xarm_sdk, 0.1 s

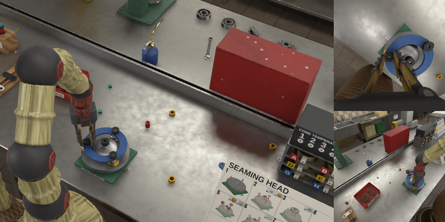R 350 223 119, 0 0 -100, 86 -51 0, 28. Base. Camera -287 -689 1467, 52 44 -73, 68 -73 5
arm.set_servo_cartesian([349.8, 222.9, 118.7, 179.9, 0.3, 59.0])
arm.set_gripper_position(178)
base.move(0.0, 0.0, 0.0)

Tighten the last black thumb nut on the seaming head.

arm.set_servo_cartesian([349.4, 225.6, 120.1, 180.0, -0.1, 46.0])
arm.set_gripper_position(126)
base.move(-0.1, -0.1, 0.0)
